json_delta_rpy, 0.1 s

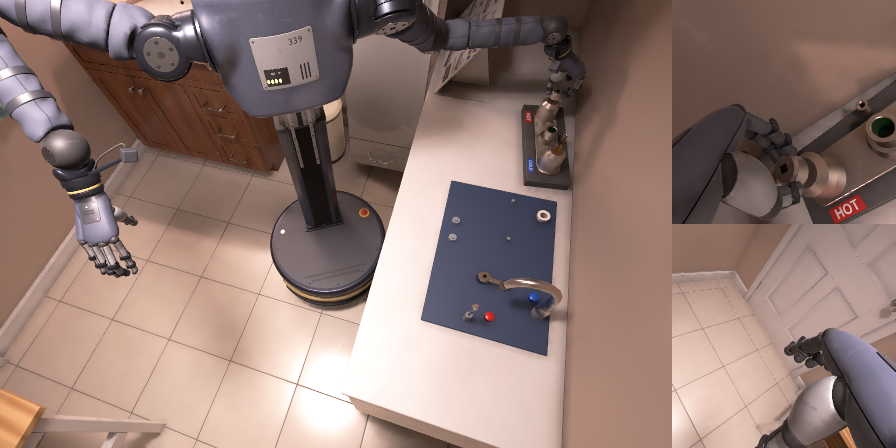R 352 -409 323, 0 0 -100, 100 0 0, 96, tips 15 -12 123, 21 106 124, 4 106 125, -13 107 122, -28 104 102. L 38 784 141, -11 -2 -99, -41 -91 6, 24, tips 15 -27 124, 25 -66 126, 6 -67 125, -10 -43 56, -22 -42 51. Base. Camera 800 0 1011, -49 3 -87, 21 97 -8

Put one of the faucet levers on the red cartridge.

{"left": {"grip": 0.10}}
